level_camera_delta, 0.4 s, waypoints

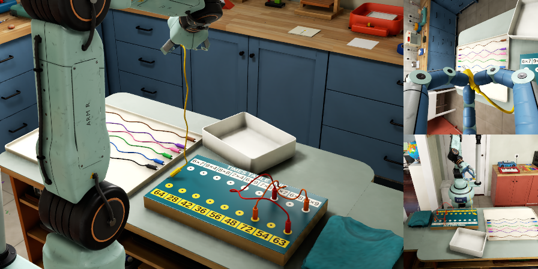R -60 449 1256, -21 60 77, 15 80 -58, 10, tips 0 -12 130, 13 6 131, -12 4 130. Base. Camera 1669, -1 49 87, 100 2 0

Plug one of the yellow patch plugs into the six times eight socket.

R618582451446509490490t500501500i493498496m508499495
